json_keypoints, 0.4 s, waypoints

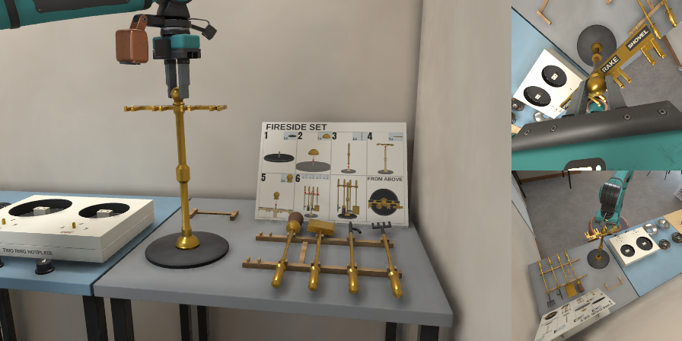R 589 -431 376, -1 1 -100, -44 -90 0, 31. Base. Camera -295 -881 425, 93 29 -23, 29 -96 -2
{"arm": {"points": [590.2, -431.7, 496.2, 600.2, -408.0, 376.3, 578.0, -453.5, 376.1]}, "base": [0.0, 0.0, 0.000]}

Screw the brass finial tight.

{"arm": {"points": [590.1, -431.7, 497.8, 594.1, -400.4, 378.0, 584.5, -461.3, 377.6]}, "base": [0.0, 0.1, 0.000]}
